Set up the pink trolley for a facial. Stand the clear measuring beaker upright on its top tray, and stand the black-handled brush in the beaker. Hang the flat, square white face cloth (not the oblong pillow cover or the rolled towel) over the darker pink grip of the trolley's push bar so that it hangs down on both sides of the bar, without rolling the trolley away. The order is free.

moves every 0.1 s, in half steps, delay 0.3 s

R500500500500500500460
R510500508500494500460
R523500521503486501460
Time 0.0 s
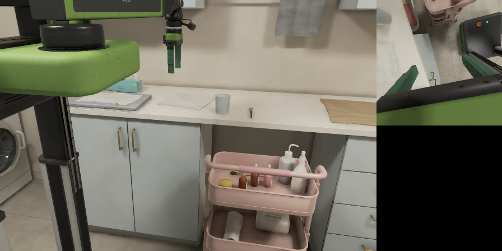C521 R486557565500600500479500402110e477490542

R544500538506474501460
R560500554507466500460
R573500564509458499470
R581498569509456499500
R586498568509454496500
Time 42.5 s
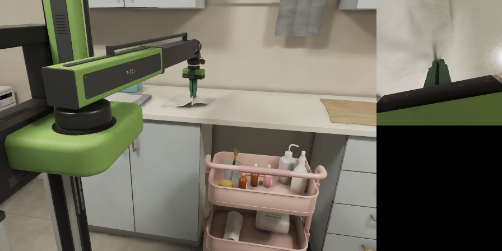C521 R509605629500600499591500459004e500538606

R500424500e501440497
R500424500e501440497
R500424500e501440497
R500426500e501440497
R500426500e501440497
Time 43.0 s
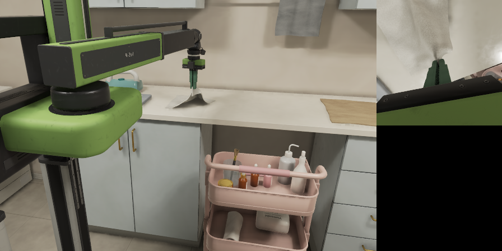C521 R508593629500600499591500459004e500526606

R500426500e501440497
R500424500e501440497
R500426500e501440497
R500426500e501440497
R500426500e501440497
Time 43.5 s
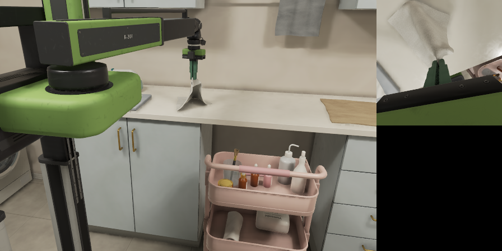C521 R508580629500600499591500459004e500513606

R500426500e501440497
R500426500e501440497
R502426499e501440497
R502430499e501440497
R502436499e501440497
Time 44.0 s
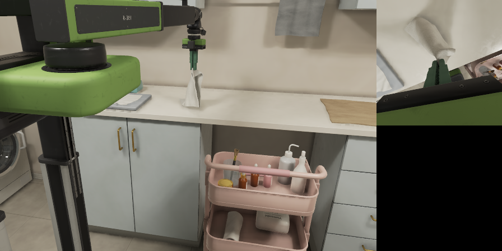C521 R508568629500600499591500459004e500501606

R500446500e501446497
R500460500e499460498
R500476500e499476498
hold
hold
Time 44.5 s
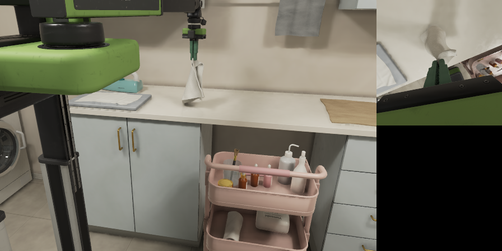C521 R509555629500600499591500459004e500488606

hold
hold
hold
hold
hold
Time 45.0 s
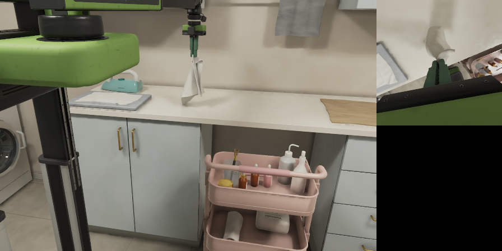C521 R508552629500600499591500459004e500485606

hold
hold
hold
hold
hold
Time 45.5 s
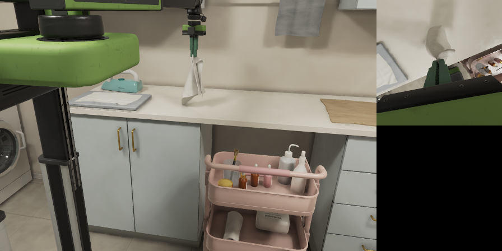C521 R508552629500600499591500459004e500485606

hold
hold
hold
hold
hold
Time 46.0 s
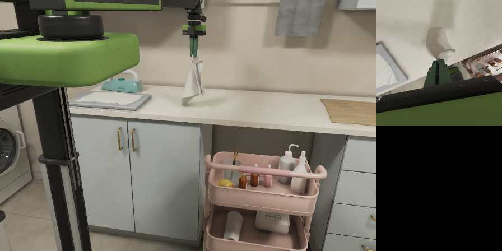C521 R508552629500600499591500459004e500485606

hold
R519500482501506502500
R542500462502512503500
R568500436504518507500
R586498417506524508500
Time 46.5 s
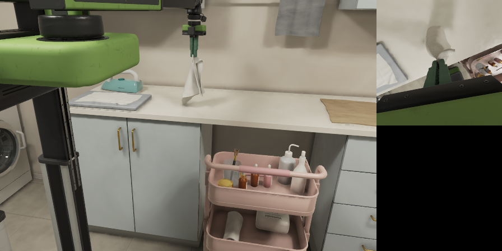C521 R508552629500600499591500459004e500485606

R593498405506526508500
R594498399506528508500
R594498395504530507500
R590498393504532507500
R588498389506532508500
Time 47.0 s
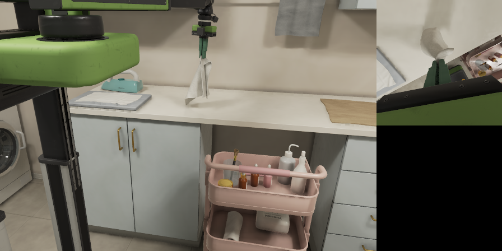C521 R521552617496600503586505449004e513485593

R585496389507532507500
R581496387507532507500
R579496383507532507500
R574496379507532507500
R570496377507532507500
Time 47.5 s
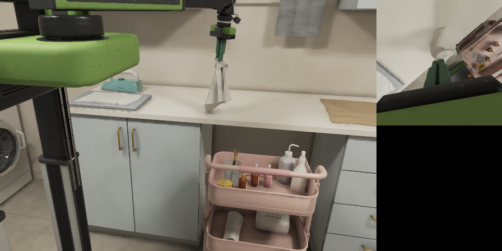C521 R539552596491599508573512432004e530485570

R564496376507532507500
R562494375506534508500
R556494374507534507500
R554494371507534507500
R547494368507534507500
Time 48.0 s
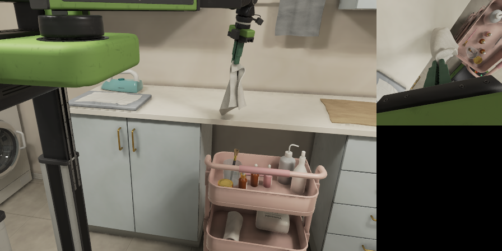C521 R554551572489598516555520419004e544485543

R544494368508534509500
R539494366510536508500
R536492366510536508500
R529492363509538506500
R525490364509538506500
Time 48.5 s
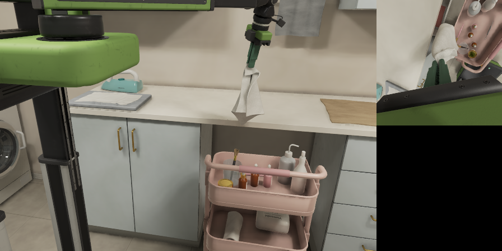C521 R564550546489596524534527410004e552485515

R518490364509538506500
R515490363512538507500
R510490362512540507500
R506488367512540507500
R501490389509534506500
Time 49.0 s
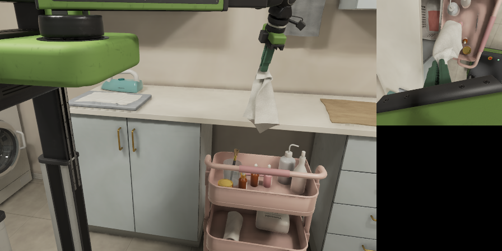C521 R571548519492594534508535407004e553485486

R498492417508526504500
R499496451
hold
R501500490
R501500497
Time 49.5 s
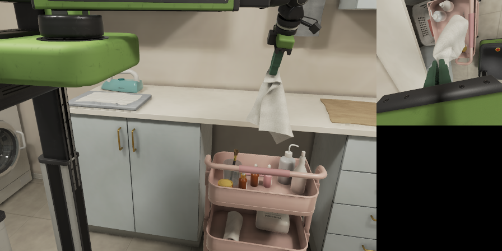C521 R572546494497590543484542411004e549485460

hold
hold
hold
hold
hold
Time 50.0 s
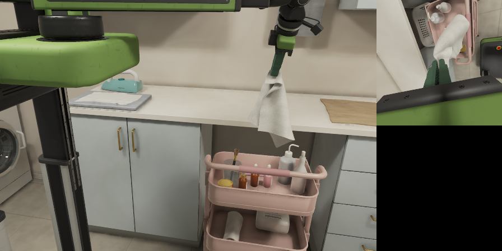C521 R572546491498590544481543411004e548485456

hold
hold
hold
R500500500
R500508500e499508498
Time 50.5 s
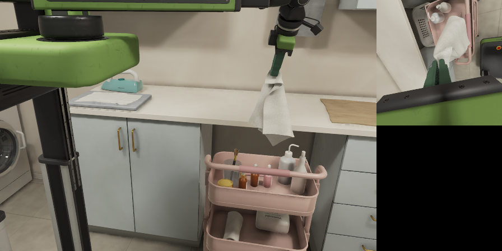C521 R572546491498590544481543411004e548485457

R500518500e499518498
R500532500e499532498
R500544500e498544501
R500556500e499552503
R500568500e499558506
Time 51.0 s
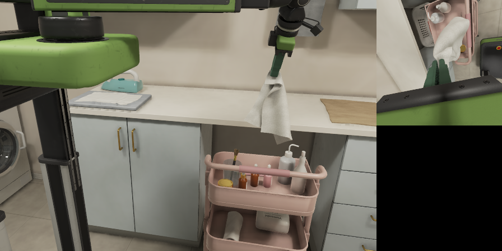C521 R572547491498590544481542411004e548486457

R500572500e500560507
R500574500e500560507
R500570500e499560503
R502568499e500560500
R502570499e498560501
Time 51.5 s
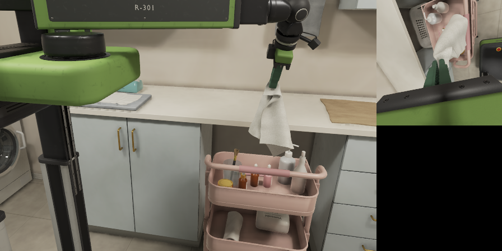C521 R571557491498590543481541411004e548497457

R502570499e498560501
R500570500e498560501
R500568500e498560501
R500568500e497560499
R500570500e498560501
